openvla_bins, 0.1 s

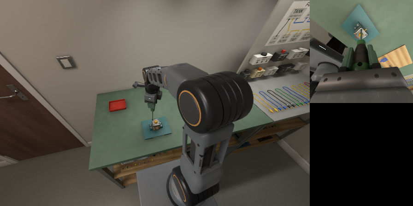R -13 4 651, 0 68 73, 29 -70 65, 31. Base. Head -15 47. Camera 715, 0 -68 -73

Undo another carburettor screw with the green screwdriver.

128 128 128 127 98 95 63 128 128 128 128 128
